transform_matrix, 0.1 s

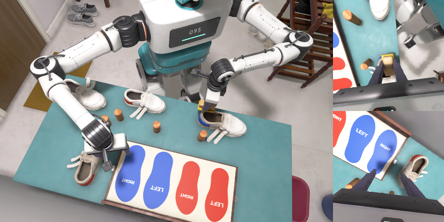R 423 -433 134, 0 1 -100, -22 -97 -1, 91. L 354 -2 128, 0 0 -100, -82 57 0, 33. Base. Camera 659 -340 961, -37 18 -91, 37 93 3
right matrix: 0.975 -0.224 0.000 0.423 -0.224 -0.974 0.006 -0.433 -0.002 -0.006 -1.000 0.134; gripper: 0.091
left matrix: -0.570 -0.822 -0.001 0.354 -0.822 0.570 -0.003 -0.002 0.004 -0.001 -1.000 0.128; gripper: 0.033
base: 0.000 0.000 0.000

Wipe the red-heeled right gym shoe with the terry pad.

right matrix: 0.924 -0.382 0.001 0.426 -0.382 -0.924 -0.003 -0.498 0.002 0.002 -1.000 0.132
left matrix: -0.570 -0.821 -0.001 0.354 -0.821 0.570 -0.002 -0.002 0.003 0.000 -1.000 0.128; gripper: 0.000
